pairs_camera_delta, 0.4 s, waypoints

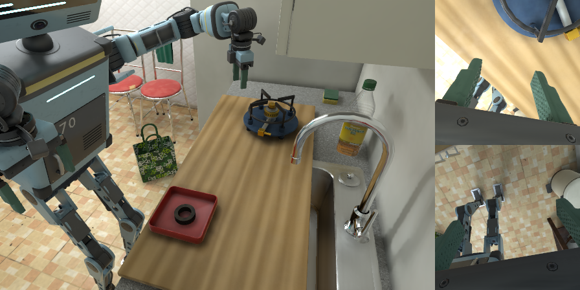R -345 80 564, 2 79 62, -41 57 -71, 110. L 80 -232 1019, 1 78 63, 33 59 -74, 60. Base. Camera 669, -2 -79 -62

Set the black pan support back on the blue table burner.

done
